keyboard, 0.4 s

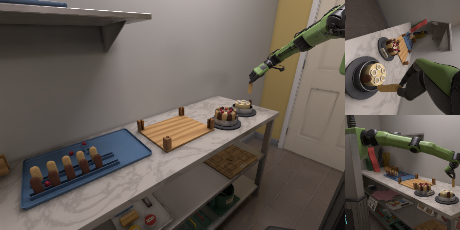R 555 290 1248, -37 82 43, -79 -4 -61, 0, tips 15 36 124, 16 56 125, 7 45 63, -10 43 56. Base. Camera 1323, -1 39 92, 100 3 0

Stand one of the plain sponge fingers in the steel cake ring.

> f30
